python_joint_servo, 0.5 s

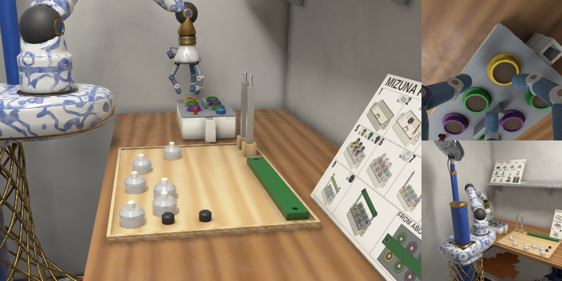R joints -67 49 -48 98 42 53 -5, 472 266 126, 2 -2 -100, 99 12 2, 54, tips 0 -35 147, 31 18 147, -30 18 147. Torso joints 585. Base. Camera 315 -1283 394, 14 95 -28, 99 -15 0
arm.servo_j([-1.169, 0.859, -0.836, 1.703, 0.739, 0.923, -0.082])
arm.gripper.move(0.054)
arm.move_thumb(0.000, -0.035, 0.147)
arm.move_index(0.031, 0.018, 0.147)
arm.move_middle(-0.030, 0.018, 0.147)
torso.move(0.585)
base.move(0.000, 0.000, 0.000)

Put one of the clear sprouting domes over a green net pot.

arm.servo_j([-1.102, 0.673, -0.908, 2.015, 0.716, 0.803, -0.349])
arm.move_index(0.030, 0.018, 0.147)
arm.move_middle(-0.030, 0.017, 0.147)
